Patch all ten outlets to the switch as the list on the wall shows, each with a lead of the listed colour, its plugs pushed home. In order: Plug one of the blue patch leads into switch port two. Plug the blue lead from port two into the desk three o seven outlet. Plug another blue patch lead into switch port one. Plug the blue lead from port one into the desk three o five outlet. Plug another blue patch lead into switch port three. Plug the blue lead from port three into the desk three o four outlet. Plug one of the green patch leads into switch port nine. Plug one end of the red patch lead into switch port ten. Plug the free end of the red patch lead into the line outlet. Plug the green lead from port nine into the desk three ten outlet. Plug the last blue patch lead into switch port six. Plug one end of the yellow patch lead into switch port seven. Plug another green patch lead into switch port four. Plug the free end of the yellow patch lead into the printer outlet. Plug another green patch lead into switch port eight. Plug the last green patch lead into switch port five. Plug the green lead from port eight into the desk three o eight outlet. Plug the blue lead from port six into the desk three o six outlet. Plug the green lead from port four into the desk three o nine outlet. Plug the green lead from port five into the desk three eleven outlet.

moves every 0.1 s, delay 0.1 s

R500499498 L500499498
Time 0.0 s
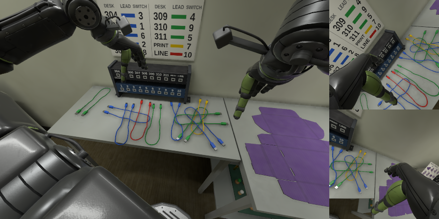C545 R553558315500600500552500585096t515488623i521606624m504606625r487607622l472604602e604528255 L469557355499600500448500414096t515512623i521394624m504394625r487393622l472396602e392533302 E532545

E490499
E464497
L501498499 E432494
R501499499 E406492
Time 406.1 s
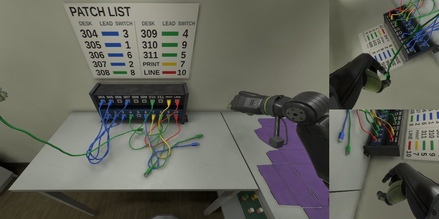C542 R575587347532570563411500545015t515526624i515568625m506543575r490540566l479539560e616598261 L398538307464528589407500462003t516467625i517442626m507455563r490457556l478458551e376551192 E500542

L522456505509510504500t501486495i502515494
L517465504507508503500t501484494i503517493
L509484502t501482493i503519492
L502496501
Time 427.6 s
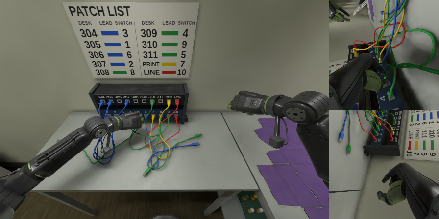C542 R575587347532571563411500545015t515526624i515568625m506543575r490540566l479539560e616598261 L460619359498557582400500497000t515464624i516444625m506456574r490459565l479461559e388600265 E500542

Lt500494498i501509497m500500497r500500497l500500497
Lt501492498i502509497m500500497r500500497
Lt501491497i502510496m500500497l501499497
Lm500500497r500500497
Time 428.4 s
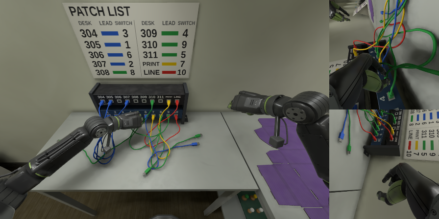C542 R575587347532570563411500545015t515526624i515568625m506543575r490540566l479539560e616598261 L460619360498558582400500497000t516464624i517447625m506456566r490459559l479460553e389600267 E500542

L498498510t501484494i503516493
L497498511t501482494i503517493m500500501
L497498511t500481493i501518492r500499501l500500501
L499498510t498481493
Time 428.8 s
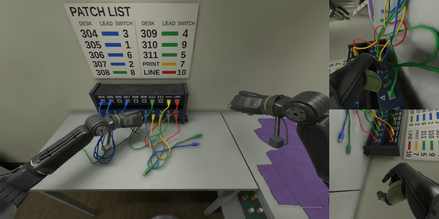C542 R575587347532570564411500545015t515526624i515568625m506543575r490540566l479539560e616598261 L459619362498558582400500497000t519462623i526448625m506456566r490459559l479459553e389600268 E500542

Lt498481493i494518491r500500501
Lt501481492i499522489
L498496509502500500500t502479491i501523488
Lt502478491i502524488
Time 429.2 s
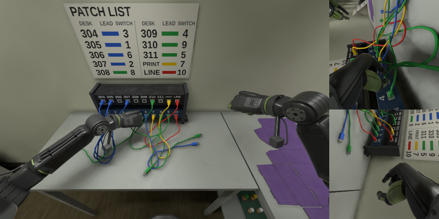C542 R575587347532570564411500545015t515526624i515568625m506543575r490540566l479539560e616598262 L460620362498559581400500498000t516462623i518447625m506456566r490459560l478459554e389600268 E500542

L498495510t502477490i503525487r500500499
Lt503476489i504525487
Lt503474489i504526486m500500499l501500499
Lt503474488i504527485r500499499
Lt503473487i505528484e495487507
Lt503471487i505529484e490477510
L498496510t503471486i505530483m500500499e491476510
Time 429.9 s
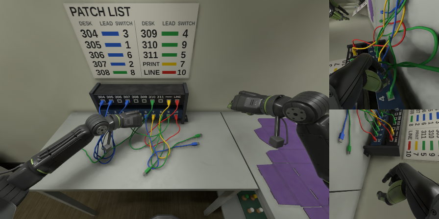C542 R575587347532570564411500545015t515526624i515568625m506543575r490540566l479539560e616598262 L460620362498559581400500498000t516462623i518447625m506456566r490458558l479459553e387595270 E500542

L498496510502500500500t504470485i506531482r500500499l500500499e493477510
Lt504468484i506532481e494477510
Le495478510
L498496508i506533480e496481508
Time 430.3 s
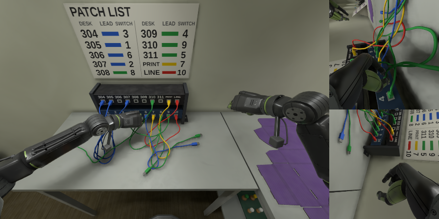C542 R575587347532570564411500545015t515526624i515568625m506543575r490540566l479539560e616598262 L460620362498558581400500498000t516462623i517448625m506456565r490458558l478459552e383586273 E500542

L499498503t503477490i504523488m500500502r500500501l500500501e497489503
L500499498t500496498i500502497m500500506r500501504e498498498
L500499497t500511501i498487500m500501509r500503505l500501504
L501495496t500513501i498484500m500500506r500501506
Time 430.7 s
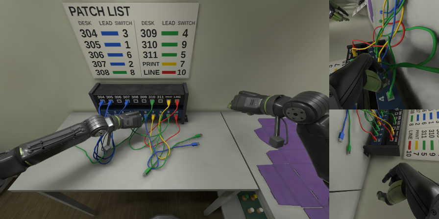C542 R575587347532571563411500545015t515526624i515568625m506543575r490540566l479539560e616598261 L460620361498557582400500497000t515462623i517446625m506456568r490459560l478459553e382583271 E500542

L501477487500498500500t500514501i498484501m500501503
L500460478500496500500t500507501i499493501m500500502r500499503l500500502
L500453475500496500500t500501500i500499500m500500501r500500502
L500453476499495500500l500500502
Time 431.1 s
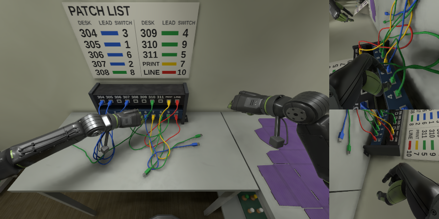C542 R575587347532571563411500545015t515526624i515568625m506543575r490540566l479539560e616598261 L460608354495557582400500494017t515476624i515430625m506457574r490460565l478460557e379580269 E500542

L501458477499493500500
L503466478499490500500i500501500l501501502
L506481481499486500500
L508494485499483500500
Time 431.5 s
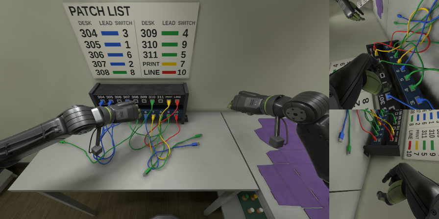C542 R575587347532571563411500545015t515526624i515568625m506543575r490540566l479539560e616598261 L461591345484558580402500481015t515474624i515432625m506457574r490460566l479461559e380577272 E500542

L509503488499482499500
L508506489499481499500
L507506489499481500500
L508507488498481500500e532510527
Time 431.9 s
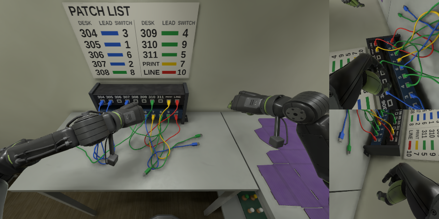C542 R575587347532571563411500545015t515526624i515568625m506543575r490540566l479539560e616598261 L464593339464560572411501455015t515474624i515432625m507457574r490460566l479461559e391585282 E500542

L508508489498481499500e533506526
L507507490499481499500e535508523
L507507490499481500500
L507507490499482500500e535505518
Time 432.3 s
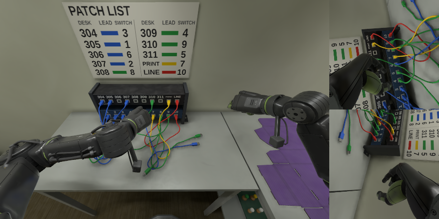C542 R575587347532571563411500545015t515526624i515568625m506543575r490540566l479539560e616598261 L468597334444562555430500428015t515474624i515432625m507457574r490460566l479461559e406589292 E500542

L506506491499486500500e521478521
L505505493499490500500e510443527
L502505495499491500500e511430525
L500505494498489499500e516435519
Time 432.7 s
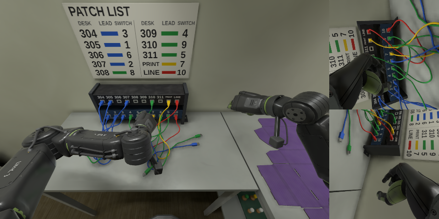C542 R575587347532571563411500545015t515526624i515568625m506543575r490540566l479539560e616598260 L470600331435562544444500417015t515474624i515432625m507457574r490460566l479461559e414570303 E500542

Re500499501 L502507492498485499500e530438515
L504508491499482499500e539445513
L505507491499481498500e540458507
L505508491499481498500e540471503
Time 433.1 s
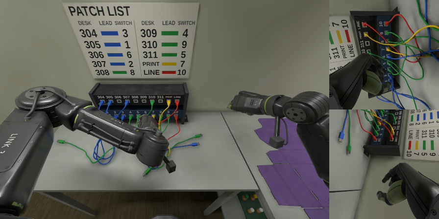C542 R575588347532571563411500545015t515526624i515568625m506543575r490540566l479539560e616598260 L472603327428563529463500407015t515474624i515432625m507457574r490460566l479461559e429547308 E500542

L504510490500481498500e535482502
L504509490500481498500e534489500
L505510490499481498500e529495500
L506510490500482498500e527498499
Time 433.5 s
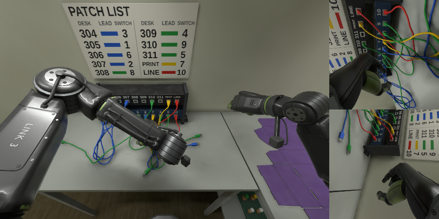C542 R575587347532571563411500545015t515526624i515568625m506543575r490540566l479539560e616598261 L475608322425566504495500400015t515474624i515432625m507457574r490460566l479461559e443541309 E500542

L506510491500482499500e525500499
L505510491500482499500e521502499
L504510490500482498500e518505499
L504511490501482498500e516506499
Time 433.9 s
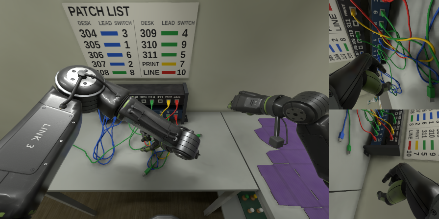C542 R575587347532571563411500545015t515526624i515568625m506543575r490540566l479539560e616598261 L477612318427567486519500402015t515474624i515432625m507457574r490460566l479461559e453541309 E500542

L504510490501481498500e515507499
L505510490501481499500e513507499
L504510490501482499500e512508499
L504510490500482498500e510507499
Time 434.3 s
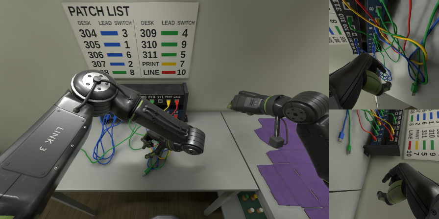C542 R575587347532571563411500545015t515526624i515568625m506543575r490540566l479539560e616597261 L480617313435569467546501411015t515474624i515432625m507457574r490460566l479461559e459544308 E500542

L503511490500482498500
L501514490501482499500
L497520490501484499500
L494522491501487499500
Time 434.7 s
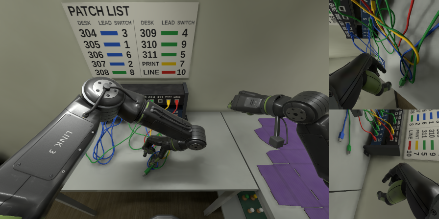C542 R575587347532571563411500545015t515526624i515568625m506543575r490540566l479539560e616597261 L482624308448570451569500427015t515474624i515432625m507457574r490460566l479461559e459551309 E500542

L495514494501492499500
hold
hold
L499500498e498506501
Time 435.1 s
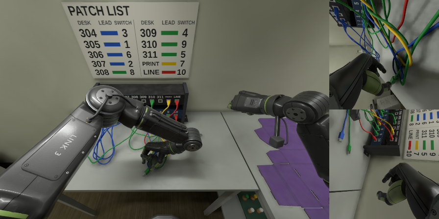C542 R575587347532571563411500545015t515526624i515568625m506543575r490540566l479539560e616597261 L481629306454571447576500435015t515474624i515432625m507457574r490460566l479461559e458554309 E500542

L495505493500499500500
L491510488500497500500
L493513491e495514501
Re500502501 L497512497500499500500e498515500
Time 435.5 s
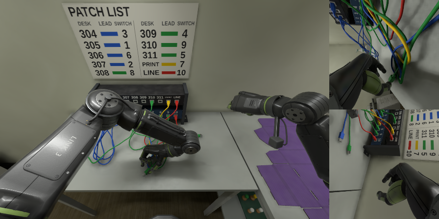C542 R575587347532571563411500545015t515526624i515568625m506543575r490540566l479539560e616598261 L479632303455571445577500437015t515474624i515432625m507457574r490460566l479461559e456559310 E500542

L497507500
L495501504
hold
L497499501
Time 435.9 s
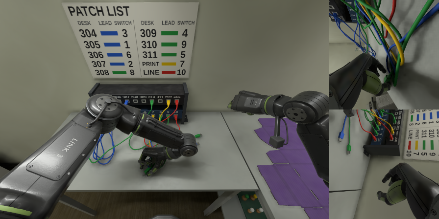C542 R575587347532571563411500545015t515526624i515568625m506543575r490540566l479539560e616598261 L477635304455571445578500437015t515474624i515432625m506457574r490460566l479461559e455561310 E500542

L498497500
L498495500
L497495501
L496496502
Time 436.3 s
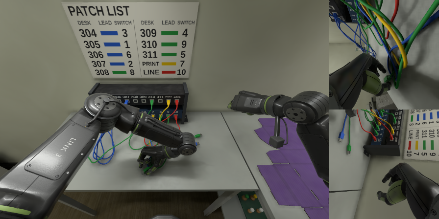C542 R575587347532571563411500545015t515526624i515568625m506543575r490540566l479539560e616598261 L477634304455571445578500437015t515474624i515432625m507457574r490460566l479461559e454560310 E500542

L495496502
L495497502
L496499502
L496500502
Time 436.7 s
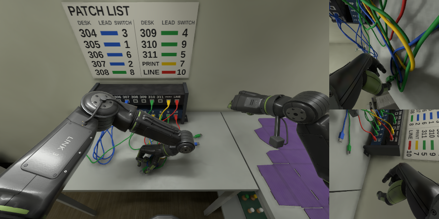C542 R575587347532571563411500545015t515526624i515568625m506543575r490540566l479539560e616598261 L475633305455571445578500437015t515474624i515432625m507457574r490460566l479461559e452559310 E500542

L496501502
L496501502
L497499501
L499495500
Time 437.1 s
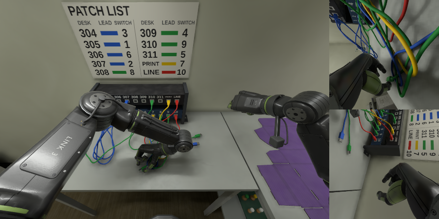C542 R575587347532571563411500545015t515526624i515568625m506543575r490540566l479539560e616598261 L474634306455571445578500437015t515474624i515432625m506457574r490460566l479461559e451559310 E500542

L508489498e508491500
L516484495e516487498
L512488495e513490498
Le505498500
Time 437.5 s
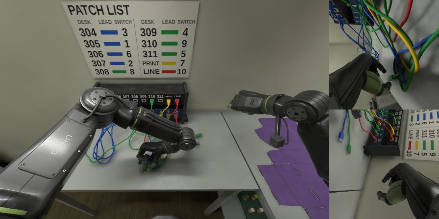C542 R575587347532571563411500545015t515526624i515568625m506543575r490540566l479539560e616597261 L478629306455571445577500437015t515474624i515432625m507457574r490460566l479461559e456554310 E500542

hold
hold
L499500499
hold
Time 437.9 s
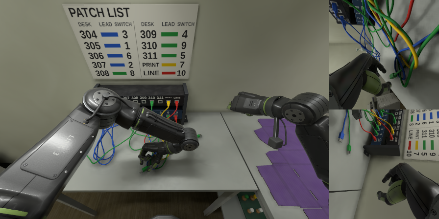C542 R575588347532571563411500545015t515526624i515568625m506543575r490540566l479539560e616598260 L479630305455571445578500437015t515474624i515432625m506457574r490460566l479461559e455556310 E500542

L499500498500504500500
L498504496500510500500
L497507494500514500500e500506500
L497507493500516500500e499509500
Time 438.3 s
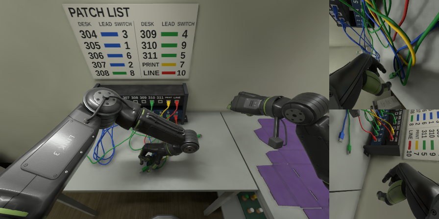C542 R575588347532571563411500545015t515526624i515568625m506543575r490540566l479539560e616598260 L478631305450571450571500429015t515474624i515432625m506457574r490460566l479461559e456557310 E500542

L497508494500512500500e499508500
L498510497500506500500e502510499
Re500500499 L500509498e501510499
L502504497e504506499
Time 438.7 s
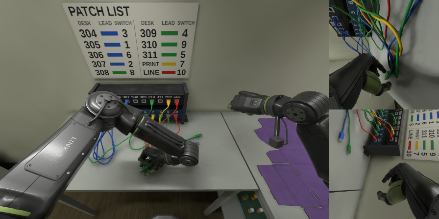C542 R575588347532571563411500545015t515526624i515568625m506543575r490540566l479539560e616598260 L477636304443570458560500420015t515474624i515432625m506457574r490460566l479461559e456561310 E500542

L502501496e502501500
L501498497
hold
L500496498
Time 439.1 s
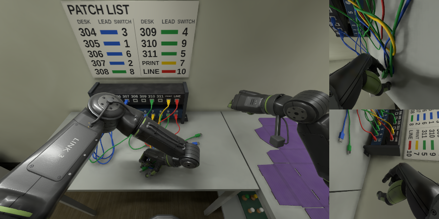C542 R575586347532571563411500545015t515526624i515568625m506543575r490540566l479539560e616597261 L478634302443570458560500420015t515474624i515432625m507457574r490460566l479461559e457559310 E500542

L500495498
L501494497
L501495496e505495499
L501496495e506493499
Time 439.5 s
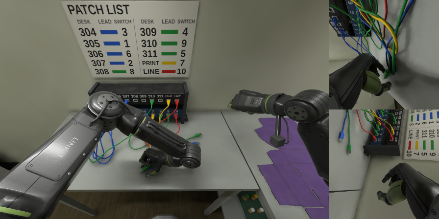C542 R575586347532571563411500545015t515526624i515568625m506543575r490540566l479539560e616597261 L479633302443570457560500420015t515474624i515432625m506457574r490460566l479461559e458558309 E500542

L502497496e505498499
L502498495e502500500
Re500501501 L502498495
L502500495
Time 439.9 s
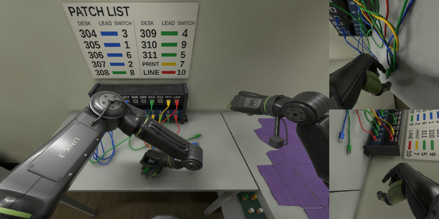C542 R575586347532571563411500545015t515526624i515568625m506543575r490540566l479539560e616597261 L480632300443571457560500420015t515474624i515432625m506457574r490460566l479461559e459557309 E500542

L501498497
L500498497
L500494502
L499490510
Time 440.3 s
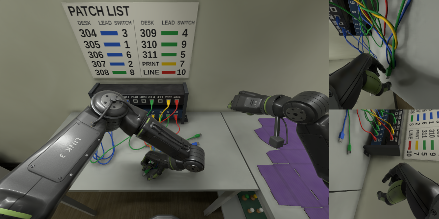C542 R575587347532571563411500545015t515526624i515568625m506543575r490540566l479539560e616598261 L481631299443570458560500420015t515474624i515432625m506457574r490460566l479461559e460557309 E500542

L498490512
L499494506
hold
hold
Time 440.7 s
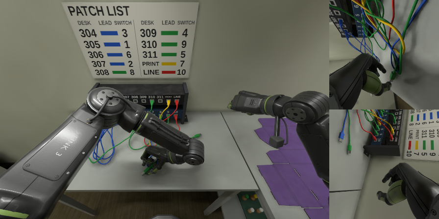C542 R575587347532571563411500545015t515526624i515568625m506543575r490540566l479539560e616598261 L481629303443570457560500420015t515474624i515432625m506457574r490460566l479461559e459555309 E500542

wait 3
L498500499
hold
L499500499
hold
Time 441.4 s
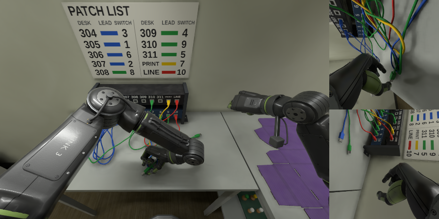C542 R575587347532571563411500545015t515526624i515568625m506543575r490540566l479539560e616598261 L480629303443570457560500420015t515474624i515432625m506457574r490460566l479461559e459555309 E500542

hold
L498501501498494496500
L496503503497488492500e478508504
L494504503496486491500e474513503
L494506502496488492500e480507502
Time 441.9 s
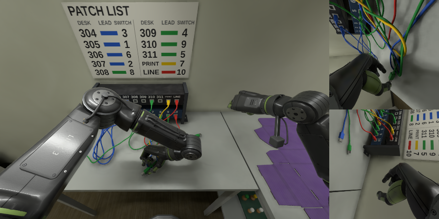C542 R575587347532571563411500545015t515526624i515568625m506543575r490540566l479539560e615597261 L480630303454573449569493428015t515474624i515432625m507457574r490460566l479461559e451558310 E500542

L495509500498492495500e491499501
Re500503501 L497511497e500501500
L499505498e501499500
Re500498498 L499501499500500500500
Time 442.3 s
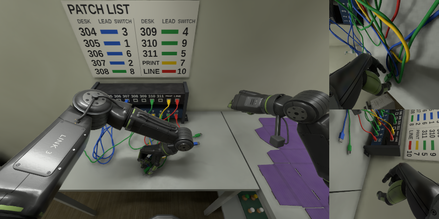C542 R575587347532571563411500545015t515526624i515568625m506543575r490540566l479539560e616598261 L479634303464574443575486435015t515474624i515432625m506457574r490460566l479461559e449558310 E500542

hold
hold
hold
hold
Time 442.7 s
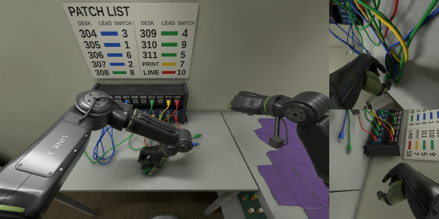C542 R575587347532571563411500545015t515526624i515568625m506543575r490540566l479539560e616598261 L479635303464574443575486435015t515474624i515432625m507457574r490460566l479461559e449558310 E500542

Lt500496500i500504500
hold
Lt500496500i500504500
Lt500496500i500504500
Li500504500
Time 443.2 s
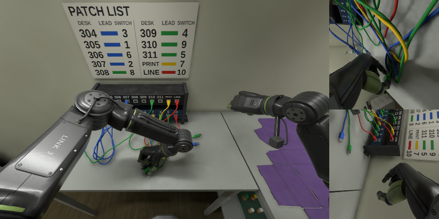C542 R575587347532571563411500545015t515526624i515568625m506543575r490540566l479539560e616598261 L479635303464574443575486435007t515469624i515437625m507457574r490460566l479461559e449558310 E500542

Lt500496500i500505500
Lt500496500i501505500
Lt500496500i501505500
Lt500496500i501505500
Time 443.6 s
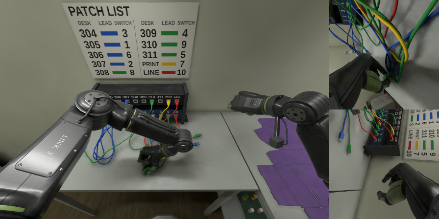C542 R575587347532571563411500545015t515526624i515568625m506543575r490540566l479539560e616598261 L479635303464574443575486435002t515466625i516442626m506457574r490460566l479461559e449558310 E500542

Lt500496499i500504499
Lt501489496i502511496m500500497r500500498l500500498
Lt502483493i503517492r500500497
L498497498500504500500t502482493m500500497l501500497
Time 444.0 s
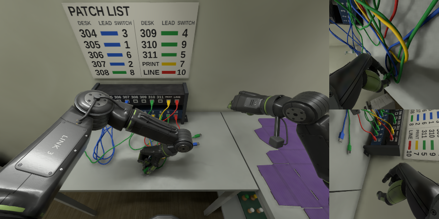C542 R575587347532571563411500545015t515526624i515568625m506543575r490540566l479539560e616598261 L479635303464574443575486435000t515465624i517443625m507456572r490460564l479461558e449558310 E500542

L497492495500512500500t502481494i503518493m500500497r500500497
L496490493500517500500t502482494m500500497r500500497l501499497
L495492492500518500500i502518493m500500497
L494495493500519500500i500519492m500500497r500500497l500500498
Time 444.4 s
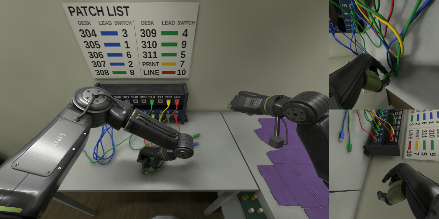C542 R575587347532571563411500545015t515526624i515568625m506543575r490540566l479539560e616598261 L477632301450574454555486418000t516463624i518442626m507456568r491460561l479460555e449554310 E500542

L494497495500519500500t502484494m500500497r500500497l500500498
L493498497500518500500
L492499499500518500500m500500497r499499498l500499498
L491499501500519500500
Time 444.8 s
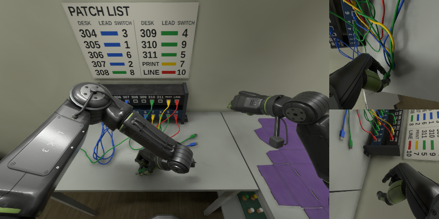C542 R575587347532571563411500545015t515526624i515568625m506543575r490540566l479539560e616598261 L473631301439574471530487405000t517464624i516443626m507456565r490460558l479460552e449551310 E500542

L490499502499519500500
L489500503499518500500t500483494m500499498r500499499l500499499
L488499505500518500500
L487499505500519499500
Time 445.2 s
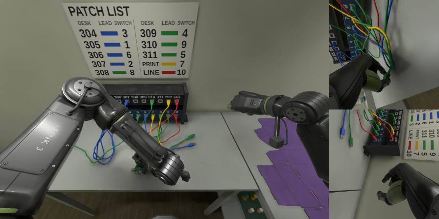C542 R575587347532571563411500545015t515526624i515568625m506543575r490540566l479539560e616598261 L469631304434573486505486401000t517464624i516443626m507455563r490459557l478459551e446547310 E500542

L486499504500519499500r500499499
L485501504500518500500
L485504503500518500500e477505499
L486507502500514500500e470516500
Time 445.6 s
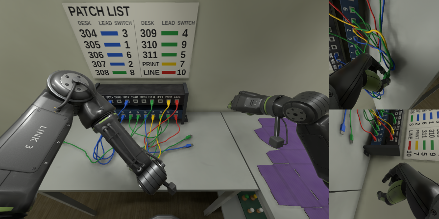C542 R575587347531571563411500545015t515526624i515568625m506543575r490540566l479539560e616598261 L463632307433574506477486404000t517464624i516443626m507455563r490458556l478459551e438545310 E500542

L486508503500507500500e472518499
L490505503e480512499
Lt499484494r500499499
L499500499
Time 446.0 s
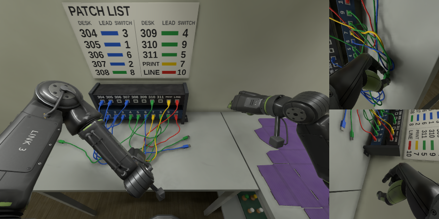C542 R575587347532571563411500545015t515526624i515568625m506543575r490540566l479539560e616598260 L459635308433574510471486405000t517464624i516443626m507455563r490458556l478459551e430551309 E500542

hold
hold
L499499499t499492497i502510496
Lt501500500i500501500
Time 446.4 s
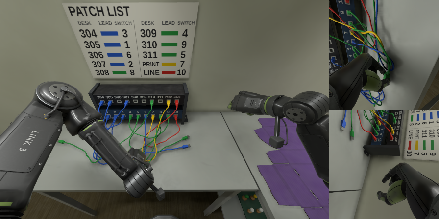C542 R575587347532571563411500545015t515526624i515568625m506543575r490540566l479539560e616598260 L459635308433573510471486405000t517464624i516442626m507455563r490457556l478459551e429551309 E500542

Lt500502500i500498500
Lt500504500i500496500
Lt498510500i499491499m500500502r500501502l500501502
Lt498511500i499490499m500503504r500503503l501503503
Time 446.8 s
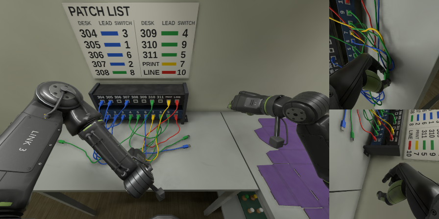C542 R575587347532571563411500545015t515526624i515568625m506543575r490540566l479539560e616598261 L459635308433573510471486405007t517468624i516438626m507455563r490457556l478459551e430551309 E500542

Lt498508500i499494499m500501507r500502506l500502505
Lt499502500i500498500m500500504r500501504l500501503
Lt499499500i500501500m500500506r500500503l500500502
Lm499500505r500500502l501500502
